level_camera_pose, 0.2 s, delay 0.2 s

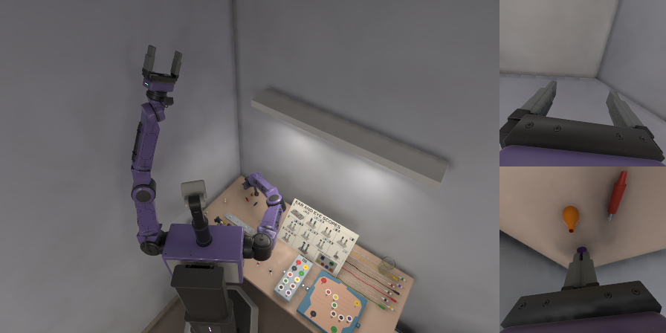R -37 1547 1261, -31 85 42, -80 0 -60, 4. L -277 417 899, 34 -87 35, 58 48 66, 94. Base. Camera 1577, -1 73 68, 100 1 0
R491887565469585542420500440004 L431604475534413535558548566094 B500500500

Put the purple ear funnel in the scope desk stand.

R488881560469585542419500442006
